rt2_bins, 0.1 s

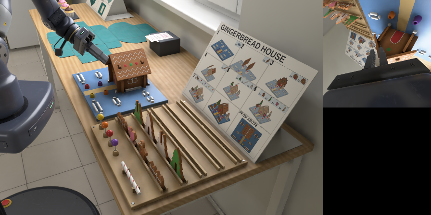R 299 311 131, 79 -19 -58, -37 60 -70, 13. Base. Camera 578 -691 620, -6 82 -57, 100 8 1

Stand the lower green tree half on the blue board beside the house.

0 126 127 134 131 130 121 203 128 128 128
